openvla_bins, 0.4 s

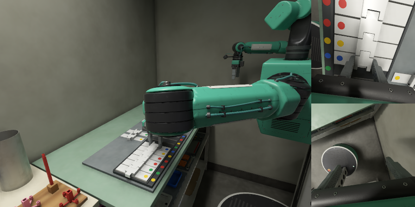R 598 -202 1208, 4 95 30, 61 -26 75, 110. L -1 197 774, 3 95 30, -88 -11 46, 41. Base. Camera 465, -4 -95 -30

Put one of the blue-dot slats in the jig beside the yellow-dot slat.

128 128 128 128 128 128 255 128 128 128 128 128 128 129 128 128 128
